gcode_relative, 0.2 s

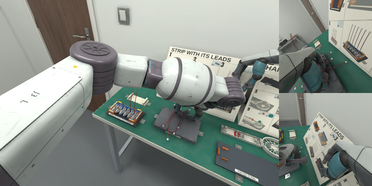R 765 -381 196, -24 20 -95, 94 31 -17, 15, tips 21 40 153, 30 75 154, 6 75 154. L 714 -170 26, 0 0 -100, -51 -86 0, 4, tips 24 -41 133, 26 -76 135, 9 -54 93. Base. Camera 243 8 530, 79 8 -61, 10 -100 0

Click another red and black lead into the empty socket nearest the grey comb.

T1 G91 G1 X0.0 Y0.0 Z0.0 A0.0 B0.0 C0.0 S14.2
T2 G91 G1 X0.6 Y-0.1 Z-5.3 A0.0 B0.0 C0.0 S4.0
